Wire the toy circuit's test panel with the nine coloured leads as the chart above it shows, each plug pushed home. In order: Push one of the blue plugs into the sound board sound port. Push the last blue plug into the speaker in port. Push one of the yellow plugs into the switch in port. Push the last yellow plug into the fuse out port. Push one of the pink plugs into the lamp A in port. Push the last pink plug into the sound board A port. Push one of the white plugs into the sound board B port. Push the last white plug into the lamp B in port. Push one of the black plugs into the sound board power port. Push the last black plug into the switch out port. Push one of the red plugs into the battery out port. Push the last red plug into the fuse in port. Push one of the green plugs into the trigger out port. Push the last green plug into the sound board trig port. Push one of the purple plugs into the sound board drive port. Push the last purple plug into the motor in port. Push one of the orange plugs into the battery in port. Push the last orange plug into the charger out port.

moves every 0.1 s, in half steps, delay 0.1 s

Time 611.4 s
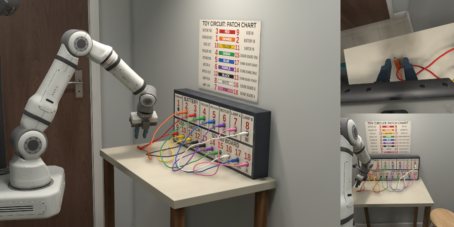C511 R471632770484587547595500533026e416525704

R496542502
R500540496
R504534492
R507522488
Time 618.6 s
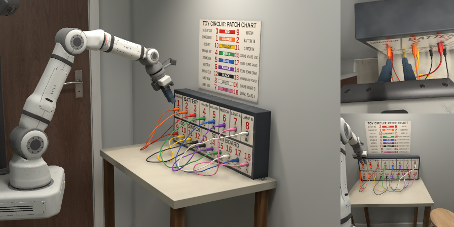C511 R506591778544587524547501411027e410524709

R492458412498500500539
R496460410
R496462410
R496462410
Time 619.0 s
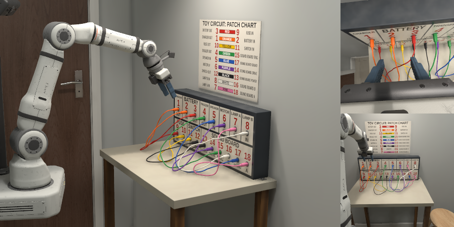C511 R505582759544586523547500412063e402518698

R496462410
R496462410
R496464410
R496464414
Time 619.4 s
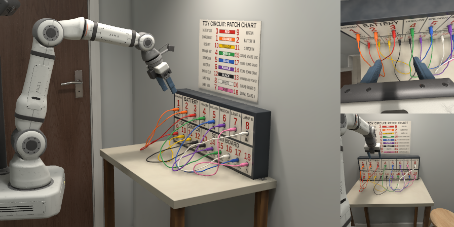C511 R504574739544586523547500412070e394515689

R498468422
R497476436
R498482454
R499490474
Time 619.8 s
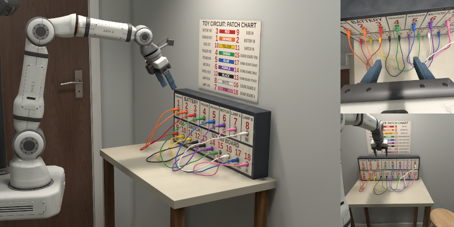C511 R503568723544587523547500412070e388514684

R500496490
hold
hold
hold
R500500500502500500500
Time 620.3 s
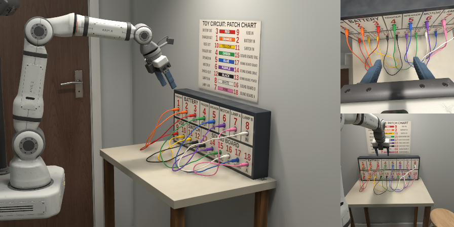C511 R503567721544587523547500412070e387514683

hold
R500500500
hold
hold
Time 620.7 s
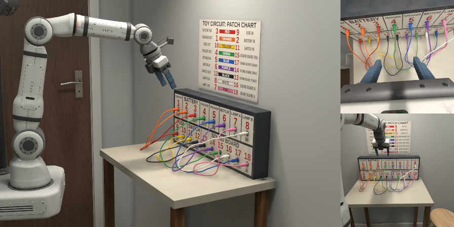C511 R503567721544586524547500412070e387514683

hold
hold
hold
hold
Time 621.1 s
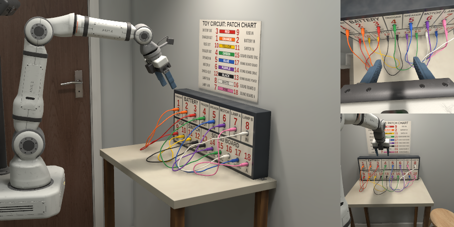C511 R503567721544586524547500412070e387514683

hold
hold
hold
hold
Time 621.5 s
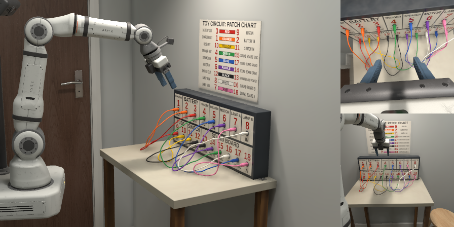C511 R503567721544586524547500412070e387514683

done
